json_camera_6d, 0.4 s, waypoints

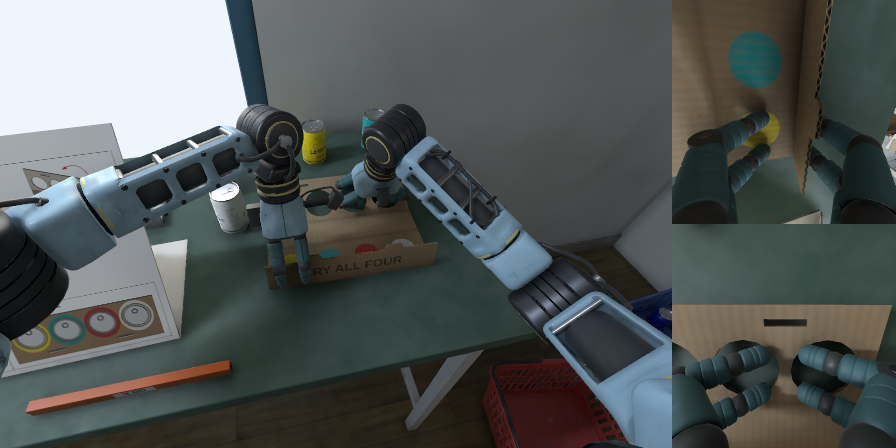R 64 -50 670, -8 33 94, 98 -14 13, 20, tips 19 -18 108, 19 19 109, -19 19 108, -19 -19 108. L -72 71 540, 6 84 54, 20 52 -83, 30, tips 18 25 131, 19 -21 131, -19 -22 131, -19 24 131. Base. Head -12 48. Camera 471, 0 -67 -74
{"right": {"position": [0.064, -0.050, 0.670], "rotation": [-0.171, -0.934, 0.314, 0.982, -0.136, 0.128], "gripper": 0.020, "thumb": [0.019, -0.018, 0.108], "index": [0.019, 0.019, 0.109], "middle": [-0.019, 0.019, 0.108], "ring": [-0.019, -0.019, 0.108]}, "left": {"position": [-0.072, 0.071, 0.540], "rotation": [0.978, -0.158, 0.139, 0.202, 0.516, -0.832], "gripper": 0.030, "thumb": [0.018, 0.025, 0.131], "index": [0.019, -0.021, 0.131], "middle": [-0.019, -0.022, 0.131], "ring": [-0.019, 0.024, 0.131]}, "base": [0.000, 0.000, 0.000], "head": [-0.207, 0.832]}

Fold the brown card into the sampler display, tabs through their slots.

{"right": {"position": [0.064, -0.053, 0.662], "rotation": [-0.152, -0.988, -0.029, 0.978, -0.154, 0.139], "gripper": 0.006, "thumb": [0.019, -0.007, 0.101], "index": [0.019, 0.000, 0.094], "middle": [-0.019, 0.001, 0.094], "ring": [-0.019, 0.000, 0.094]}, "left": {"position": [-0.069, 0.089, 0.540], "rotation": [0.978, -0.158, 0.139, 0.210, 0.669, -0.713], "gripper": 0.031, "thumb": [0.018, 0.024, 0.131], "index": [0.019, -0.022, 0.131], "middle": [-0.019, -0.021, 0.131], "ring": [-0.019, 0.023, 0.131]}, "base": [0.000, 0.000, 0.000], "head": [-0.206, 0.832]}
